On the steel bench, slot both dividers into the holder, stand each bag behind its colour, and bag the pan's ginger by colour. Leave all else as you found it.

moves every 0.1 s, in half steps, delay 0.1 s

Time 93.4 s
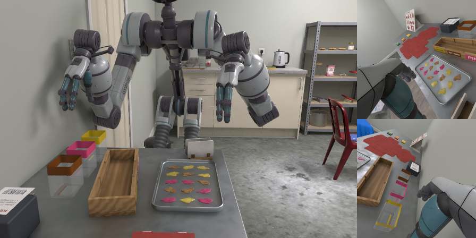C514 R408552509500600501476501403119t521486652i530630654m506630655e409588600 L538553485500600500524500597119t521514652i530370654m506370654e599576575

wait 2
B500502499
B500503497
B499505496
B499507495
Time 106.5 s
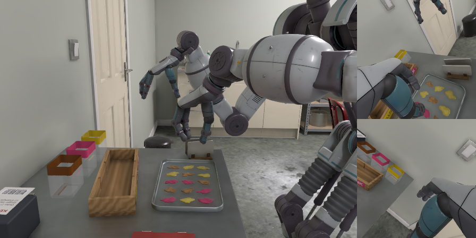C514 R481552548501600500400501490119t521486652i530630654m506630655e566588578 L512567461500600499577500437031t522468654i530417655m506416655e601511352

L512516551502526499500t499500500i500502500m500501500
L512516551500526500500t500499500i500501500m500501500
L512516551500526500500t501490498i500505499m500503499
L512516551502526499500t500498500i500499500m500501500
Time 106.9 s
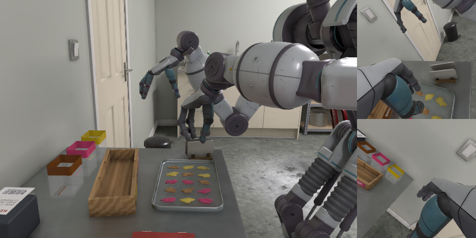C514 R481552548501600500400501490119t521486652i530630654m506630655e566588578 L514570470499600499565500424026t522466653i530420655m506419655e593516356

L512516551502526499500e463514522
L513516553500528500500t499504501e460512523
L512516551500528500500
L512516551502526499500
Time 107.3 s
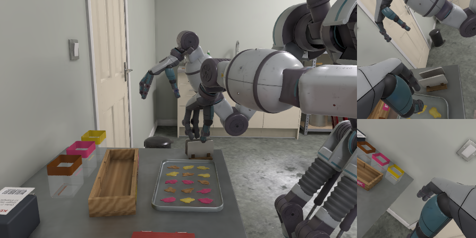C514 R481552548501600500400501490119t521486652i530630654m506630655e566588578 L517573482500600500549500413025t522465653i530419655m506419654e585519361

L512518551502526499500
L512516551500526500500
L512514549500526500500
L509512542500520500500
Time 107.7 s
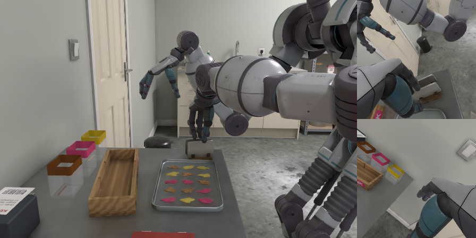C514 R481552548501600500400501490119t521486652i530630654m506630655e566588578 L520577493500600500530500405025t521465653i530419655m506419654e577523368

L508510529500514500500
L503504514
L502500504
hold
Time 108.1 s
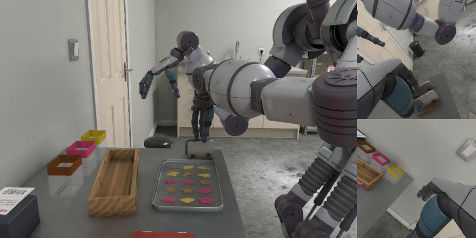C514 R480552548501600500400501490119t521486652i530630654m506630655e566588578 L521579498500600500522500402025t521465653i530419655m506419654e574525371

hold
L494512500t500497500i500502500m500502500
L489524500t500494500i500505500m500505500
L492530501i500505500m500505500e497506503
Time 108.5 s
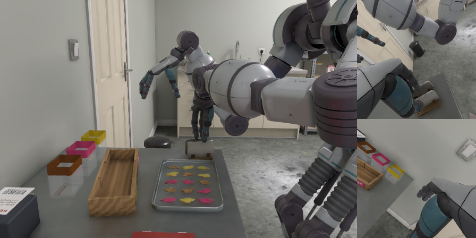C514 R481552548501600500400501490119t521486652i530630654m506630655e566588578 L520581498500600500522500402020t521462653i530421655m506421655e574526371

L496530502t500495500i500506500m500505500
L500524500t500495500i500506500m500505500
L502516499t500495500i500506500m500505500
L500508500t500495500i500506500m500505500
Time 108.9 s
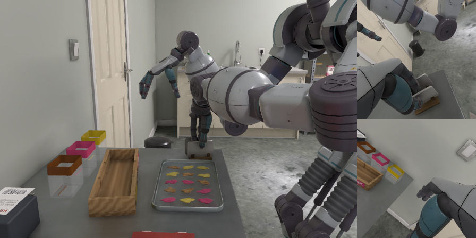C514 R480552548501600500400501490119t521486652i530630654m506630655e566588578 L519586498500600500522500402007t522456653i530429655m506428655e574528371

Lt500495500i500506500m500505500
Lt500499500i500505500m500505500
Lt500496498i500503498m500501499
Lt501491496i500505497m500501498
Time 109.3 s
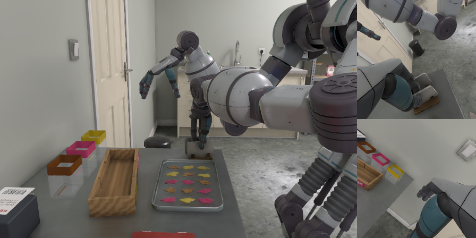C514 R481552548501600500400501490119t521486652i530630654m506630655e566588578 L519586498500600500522500402002t522455654i530433655m506432655e574528372

L500500500t501486495i500506497m500502498
L500492500i500507497
L500482500t501489497
L500466500
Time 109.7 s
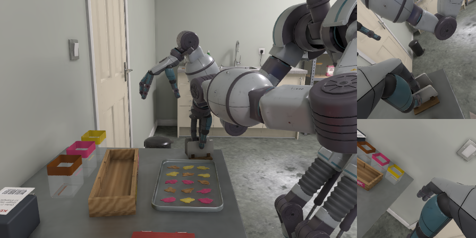C514 R480552548501600500400501490119t521486652i530630654m506630655e566588578 L519585498500600500522500403001t522453653i530433654m506431654e574527371

L500456500
L500466500
hold
hold
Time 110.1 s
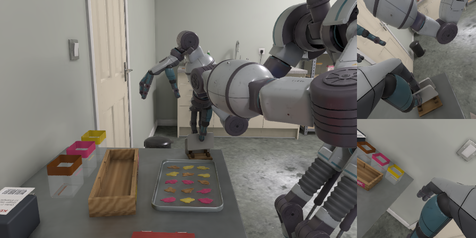C514 R481552548501600500400501490119t521486652i530630654m506630655e566588578 L520578498500600500522500402001t522453653i530432654m506431654e573525371

hold
L486490486
L468480470500502500500
L446482447
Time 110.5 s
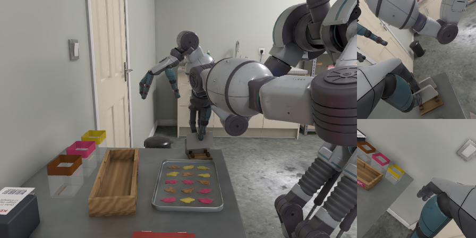C514 R481552548501600500400501490119t521486652i530630654m506630655e566588578 L516576495500600500522500402001t522453653i530432654m506431654e573523370

L430490429500504500500
L420494421e508480488
L417496420501504502500e505482491
L420496421501504502500e500488496
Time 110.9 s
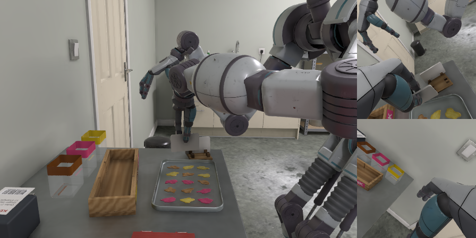C514 R480552548501600500400501490119t521486652i530630654m506630655e566588578 L500574479499600501519501402001t522453653i530432654m506431654e575519368

L420496423e496494500
L420494421500504500500e489494505
L420494421499504503500e484494509
L420494421499504503500e481494512
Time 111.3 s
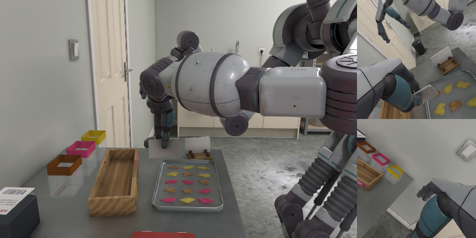C514 R480552548501600500400501490119t521486652i530630654m506630655e566588578 L483573462499600502516502401001t522453653i530432654m506431654e573518368

L420494421e476496516
L420494423498502501500e470496521
L420498423498504501500m500504498e467496525
L422498426499504503500e462494529
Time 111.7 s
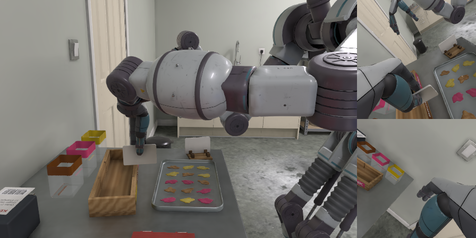C514 R481552548501600500400501490119t521486652i530630654m506630655e566588578 L463572443498600503513503401001t522453653i530432654m506431654e567518373

L431500431e464494528
L453506454498502501500
L477514477
L493510494
